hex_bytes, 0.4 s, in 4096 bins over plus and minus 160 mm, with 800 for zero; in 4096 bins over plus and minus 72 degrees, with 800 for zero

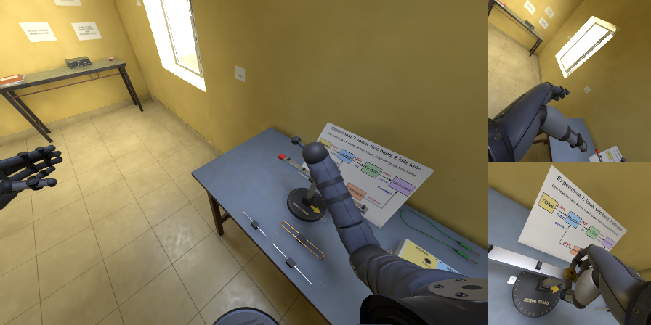R 296 559 458, 0 100 0, 88 0 47, 12, tips 17 28 106, 18 66 108, 7 45 63, -10 42 56, -22 42 51. L -394 264 251, 79 11 60, 61 -4 -79, 96, tips 15 12 123, 21 -106 124, 4 -106 125, -13 -107 122, -28 -104 102. Base. Head -12 45. Camera 755, 0 71 70, 100 0 0

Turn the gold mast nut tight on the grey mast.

80A80E80F8088023B3CDB7F97BB80D7FC84F80E800800800800800800800800800800800800800800800000800800800800800800800800800800800800800800800800800800800800
